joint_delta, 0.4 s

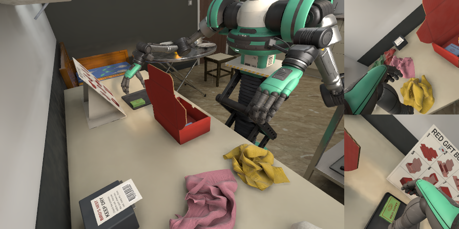R joints 34 47 -23 96 42 -73 20, 562 -320 905, -5 0 -100, 100 1 -5, 91, tips 15 -6 124, 21 100 125, 4 99 125, -13 100 122, -28 99 105. L joints 1 33 21 137 41 -99 10, 392 319 993, 0 -1 -100, -100 5 0, 78, tips 15 0 124, 21 -93 125, 4 -93 125, -13 -94 121, -27 -95 107. Torso joints 287. Base. Camera 857 562 1298, -42 -73 -54, -84 54 -8

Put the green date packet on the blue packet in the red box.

R456497502493460570520499t500500500m500500500r500500500l500500500 L500500500501500500500499t500500500i500499500m500500500r500500500l500500500 B500500500
